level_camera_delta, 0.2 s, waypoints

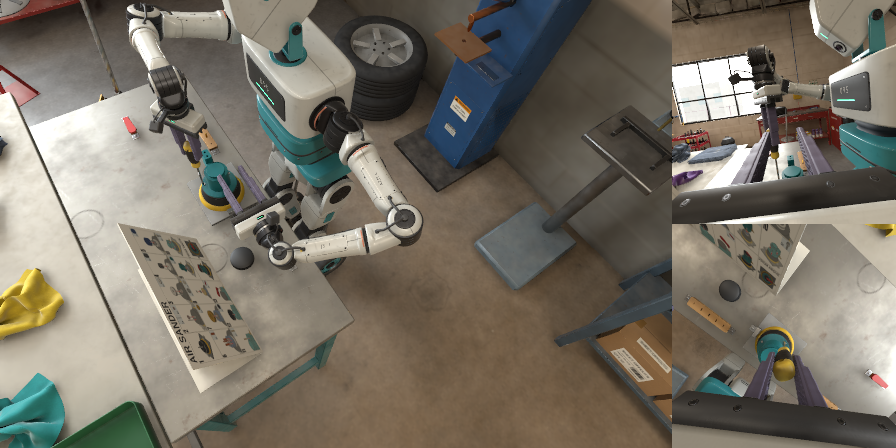R -330 953 712, 0 100 0, -90 0 43, 33. L -197 896 600, -56 -6 83, 83 0 56, 48. Base. Camera 1203, 7 88 46, 100 -8 0

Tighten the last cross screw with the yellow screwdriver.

R499502506501461500467 L500500500 B500500500
